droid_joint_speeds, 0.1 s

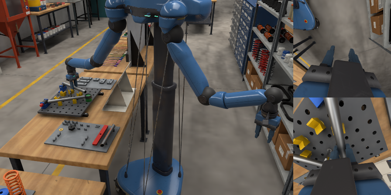R joints 82 32 52 0 -83 2, 158 -743 109, 0 0 -100, -99 -10 0, 25. L joints 95 32 83 0 -114 85, 37 745 286, 0 1 -100, 0 100 1, 47. Torso joints 832. Base. Camera 1098 996 1028, -63 -61 -48, -68 73 -2

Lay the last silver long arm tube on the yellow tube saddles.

[-0.01, 0.01, -0.08, 0.00, 0.07, 0.01, 0.84, 0.00, 0.00, 0.00, 0.00, 0.00, 0.00, 0.50, 0.000, 0.000, 0.000, 0.00]
